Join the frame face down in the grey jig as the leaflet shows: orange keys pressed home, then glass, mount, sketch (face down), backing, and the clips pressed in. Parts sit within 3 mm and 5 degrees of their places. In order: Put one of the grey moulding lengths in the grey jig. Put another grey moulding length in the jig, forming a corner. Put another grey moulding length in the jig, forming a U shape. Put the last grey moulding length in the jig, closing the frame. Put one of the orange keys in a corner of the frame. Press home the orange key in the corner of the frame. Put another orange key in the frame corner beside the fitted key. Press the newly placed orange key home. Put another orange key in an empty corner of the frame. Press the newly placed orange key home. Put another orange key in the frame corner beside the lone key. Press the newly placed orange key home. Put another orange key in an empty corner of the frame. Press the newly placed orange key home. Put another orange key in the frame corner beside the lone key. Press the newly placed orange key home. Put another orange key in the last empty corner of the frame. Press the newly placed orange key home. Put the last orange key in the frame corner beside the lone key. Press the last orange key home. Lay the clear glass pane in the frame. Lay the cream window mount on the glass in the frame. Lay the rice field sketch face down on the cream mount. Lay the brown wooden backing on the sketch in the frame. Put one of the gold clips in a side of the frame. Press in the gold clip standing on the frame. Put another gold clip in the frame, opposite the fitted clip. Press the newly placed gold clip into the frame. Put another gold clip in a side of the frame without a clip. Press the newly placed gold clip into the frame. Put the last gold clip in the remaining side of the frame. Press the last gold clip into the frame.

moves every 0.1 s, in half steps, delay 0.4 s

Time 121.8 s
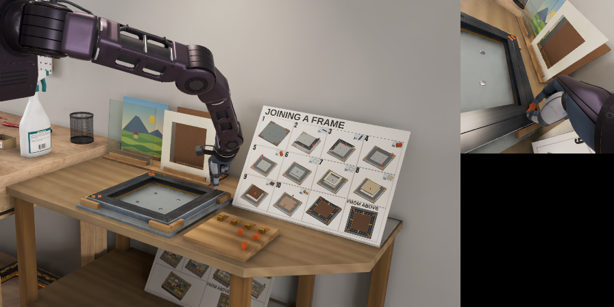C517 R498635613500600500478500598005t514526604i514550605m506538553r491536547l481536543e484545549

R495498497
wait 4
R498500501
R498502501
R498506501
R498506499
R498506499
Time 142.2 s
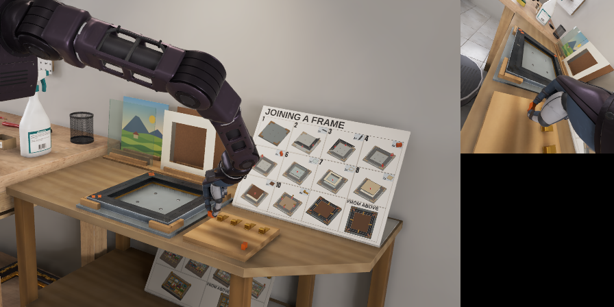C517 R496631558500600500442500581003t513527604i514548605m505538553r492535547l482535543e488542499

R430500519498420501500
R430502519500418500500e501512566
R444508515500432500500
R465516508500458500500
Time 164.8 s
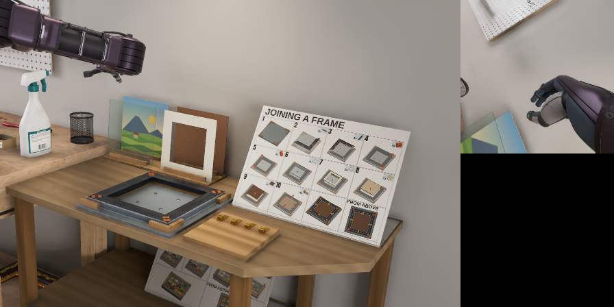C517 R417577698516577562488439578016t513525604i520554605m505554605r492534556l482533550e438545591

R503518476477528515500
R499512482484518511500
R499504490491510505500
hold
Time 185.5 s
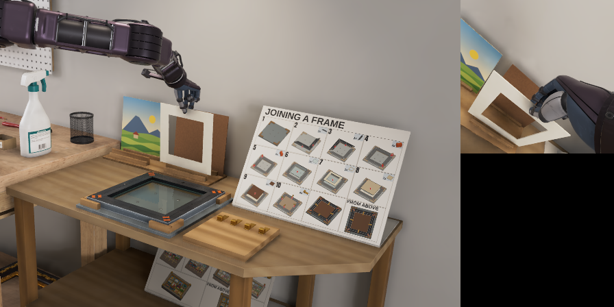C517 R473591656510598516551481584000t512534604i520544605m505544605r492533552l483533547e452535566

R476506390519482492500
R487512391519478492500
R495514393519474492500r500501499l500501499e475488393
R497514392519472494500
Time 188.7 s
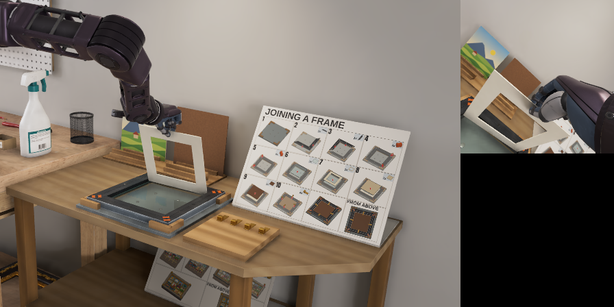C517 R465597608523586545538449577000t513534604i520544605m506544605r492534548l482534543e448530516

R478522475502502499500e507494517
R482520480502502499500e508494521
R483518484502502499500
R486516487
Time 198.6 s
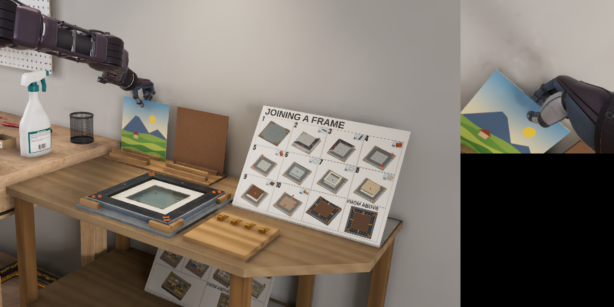C517 R435598705521591536546458578016t513525604i520554605m505553605r492534556l482533551e423546606

R494496493484500509500
R493496492479500513500i500495500m500495500
R493496492477500513500t500503500i500495500m500495500
R493496492477500513500t500503500i500495500m500495500
R493496492479500513500i500495500m500494500
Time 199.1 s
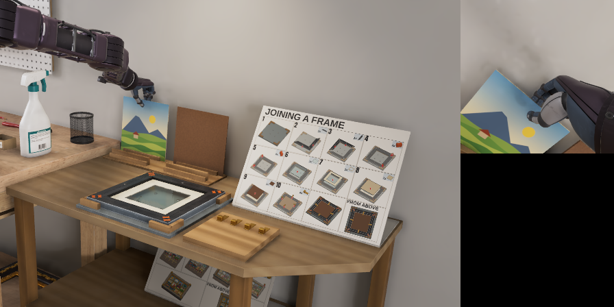C517 R435598705520591535546459579014t513526604i520553605m505553605r492534556l482533551e423546607

Rt500503501i500495500
Rt500501500i500499500m500499499
R497498497498500501500t501506498i499498499m499498498r500500499l500500499
R498498499t501510496i499497498m499496497r500500497l500500498
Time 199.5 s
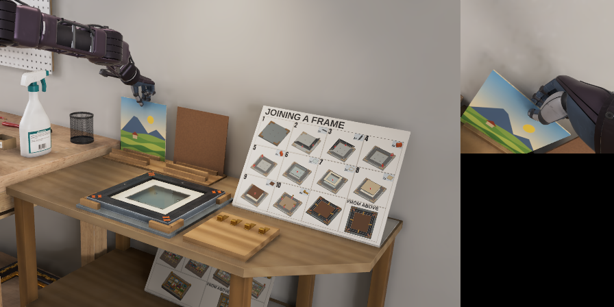C517 R434598703512597521549476584003t513530604i520547605m505546606r492534556l482533551e422542609

Rt501511496i499495498m499495497l501500498
Rt501511496i499494497m500493497r500500497l501500498
Rl501500498
Rr500500498l500500498
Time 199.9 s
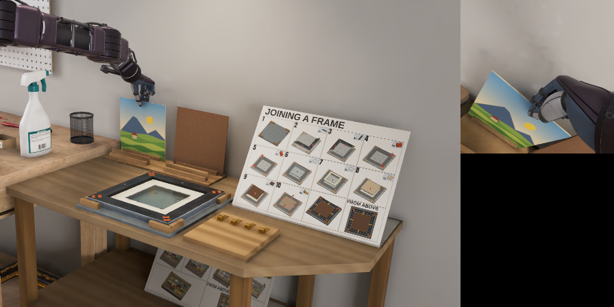C517 R433598702509598515550483585001t513531605i520544606m505544605r492534555l482533550e421542610

R497492497i498495498r500500498l500500498
R497474497e510480497
R496454493r500500498l500500498
R487452469503500497500
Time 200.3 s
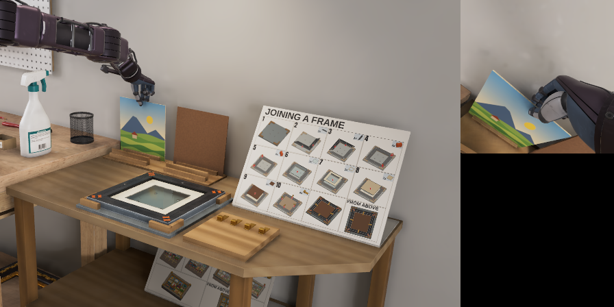C517 R433598702508599515550483585000t513532604i520543605m506543605r492533552l483533548e420542610

R476464438505500496500
R464478406507500496500r499501499l500501499
R456486386509500495500
R449490377509500495500e565492422
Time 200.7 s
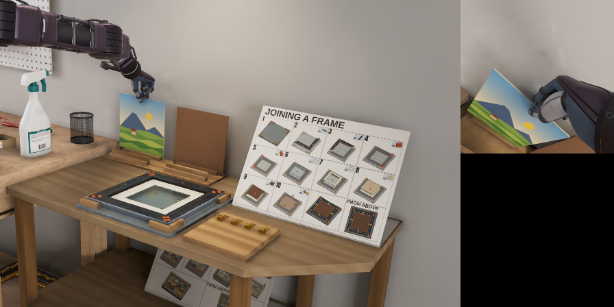C517 R433594702509599515550483585000t513532604i519544605m506543605r492533550l482533545e422538609

R452492379509500495500
R463496388509500495500r500501499l500501499
R479498394507498496500
R501500399507494496500
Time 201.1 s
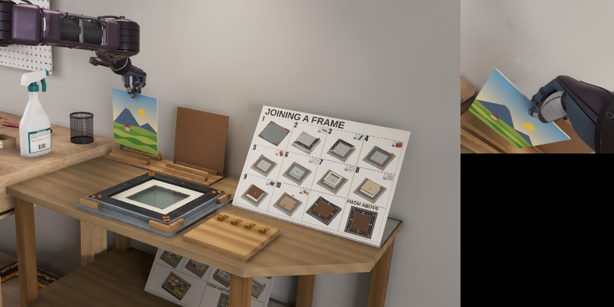C517 R427589687512597520549477584000t513532604i519544605m506543605r492534548l482534544e436536597

R524502405507490496500
R540504411507488496500
R550506416507486496500
R553506420507486496500
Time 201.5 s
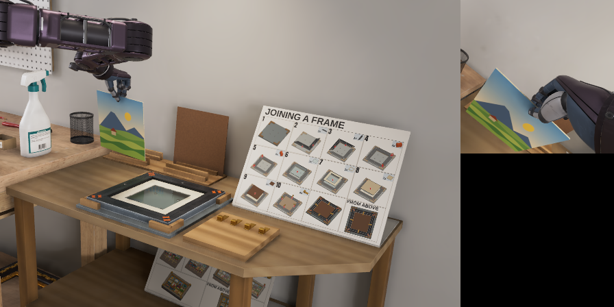C517 R421587665515595527548469582000t513532604i519544605m506543605r491535548l482535543e445536583

R554506421507486496500
R554504423507488496500
R554504423508488498500i499496499r500501499
R553504424508486498500
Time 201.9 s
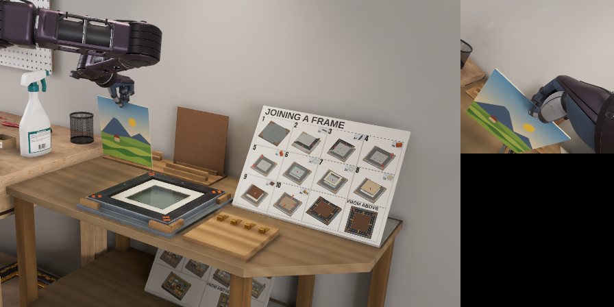C517 R428588648516593533541464584000t513532604i519544605m506543605r492535547l482535543e452535563

R554504423508486498500
R554504423508486498500
R556504423508486498500t500511496i499494498e475486409
R554504423508486498500
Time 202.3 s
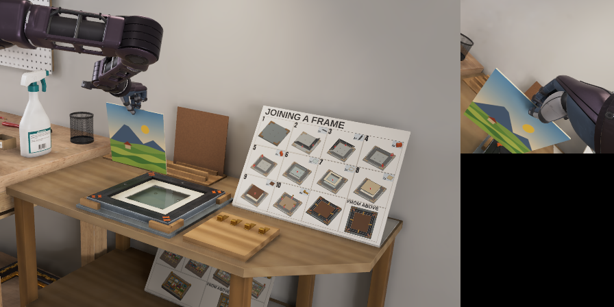C517 R439589633515591539532458585000t513532604i520544605m506543605r492535547l482535543e454530542

R555504425508488498500
R544506437504492499500
R533506451502496499500
R526502461
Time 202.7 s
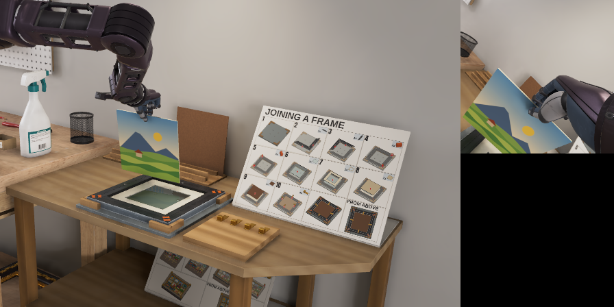C517 R450590618512588545523453585000t513532604i520545606m506543605r492536547l482535543e451524524

R524500468
R515500481
hold
hold
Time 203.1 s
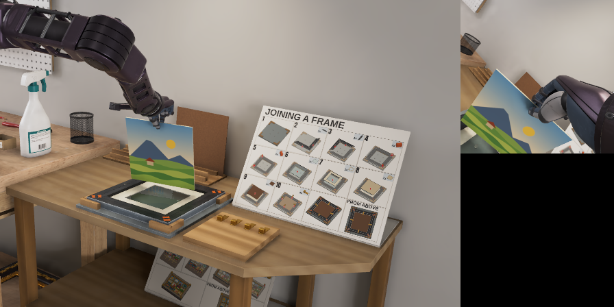C517 R459591604510587549518450585000t513532604i520544606m506543605r492536547l482535543e443530507

R497498503
hold
R499498504500498500500
R505500509499492498500
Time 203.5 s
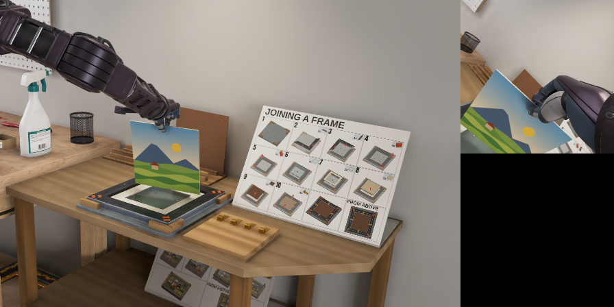C517 R463591600510587549518450585000t513532604i520544606m506543605r492536547l482535543e438538501

R508502512499486498500e480570502
R506504515499484498500
R504508513499486498500
R500512508
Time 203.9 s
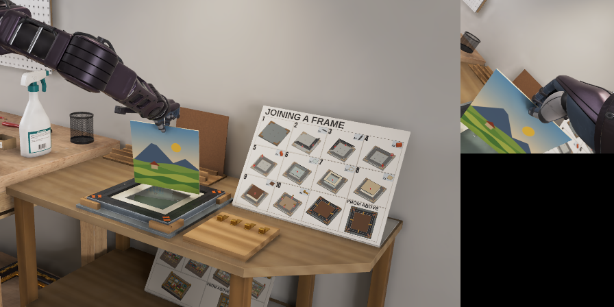C517 R463591600510587549517450585000t513532604i520544606m506543605r492536547l482535543e438538501

R503510512500500500500
R508506521500506500500
R513502530500512500500
R513498531500516500500
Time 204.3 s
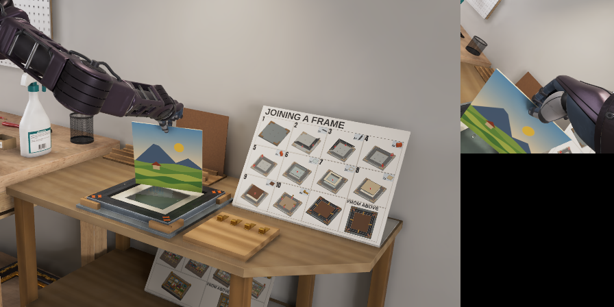C517 R465592602507587550510450586000t513532604i520544606m506543605r492536547l482535543e435550502

R513496530499520498500
R506496527501522498500
R497500526502524499500
R491504526499528498500
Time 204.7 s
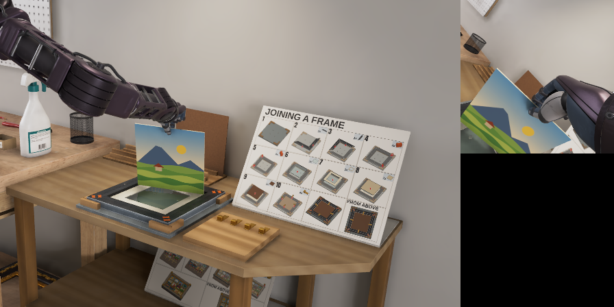C517 R467594605508587549511450586000t513532604i520544606m506543605r492536547l482535543e438549505

R486510517497526497500
R480512496497518497500
R478512475
R477512463
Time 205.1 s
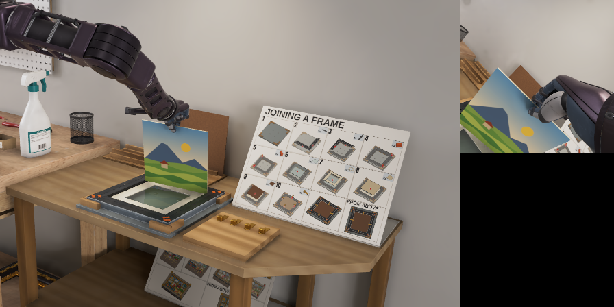C517 R469594611515586549523449583000t513532604i520544606m506543606r492536547l482535543e447532515

R477516463502502499500
R476518468
R474520470502502499500e499496498
R475524472502504499500t499511496i499496498e505492511
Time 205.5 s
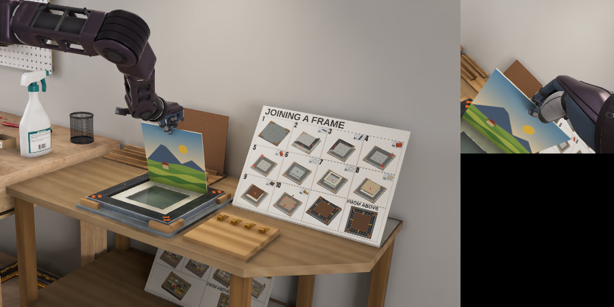C517 R466596610522587545533450580000t513533604i520544606m506543606r492536547l482535543e449527520

R478524475e508492519
R482522480501502498500e508496519
R485518484501502498500e507498517
R486518487e507500517
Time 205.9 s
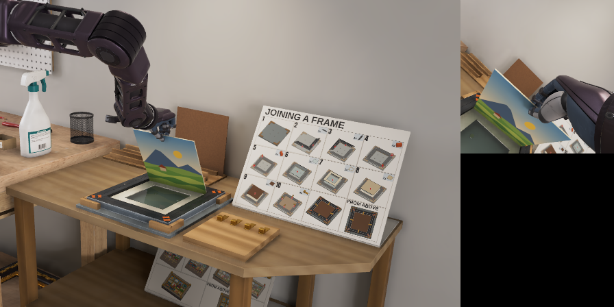C517 R462599603523586546533449579000t513532604i520544606m506543605r492536547l482535543e448527517

R489514491e506500515
hold
hold
hold
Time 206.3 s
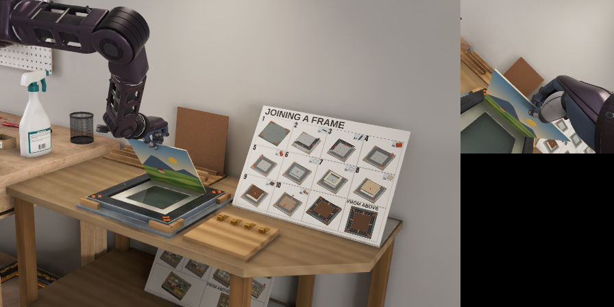C517 R458604598525585547534447578000t513532604i520544605m506543605r492536547l482535543e449526520

R497500503
R493500504
Re505498511
hold
R501500502
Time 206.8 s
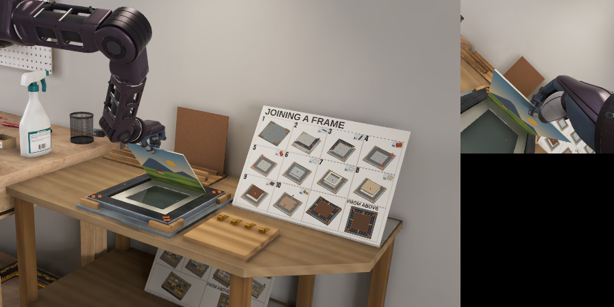C517 R457605597525585547535447577000t513532604i520544605m506542605r492536547l482535543e450526522

R502500501
R502500501
hold
hold
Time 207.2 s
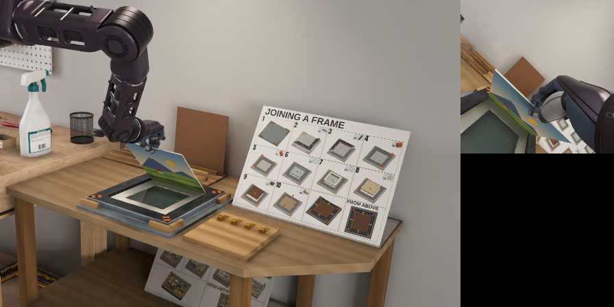C517 R456606597525585547535447577000t513532604i520544605m506542605r492536547l482535543e451526523

hold
R496500501497502503500t500506498i500498500m499497499
R494502500495504504500t499500500i500500501m500499500
R491506497493506504500t500498500i500502500m500502500
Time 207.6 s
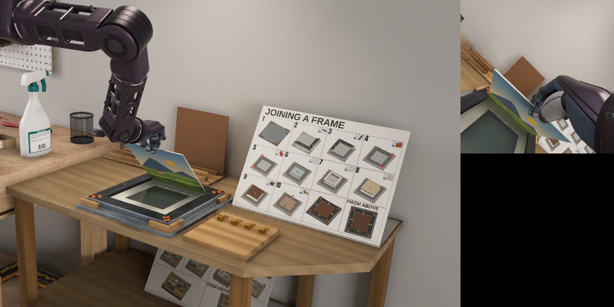C517 R457606597525585547535447577000t513532604i520544605m506542605r492536547l482535543e451526523

R489510491493506504500t500496500i500505500m501504500
R487516485492506507500t500491499i500510499m501513499r500500501l500500501
R486524481492504507500t500485499i500516499m500517500r500498505l500499503
R486532479492504507500t500488500m499513500r500499504
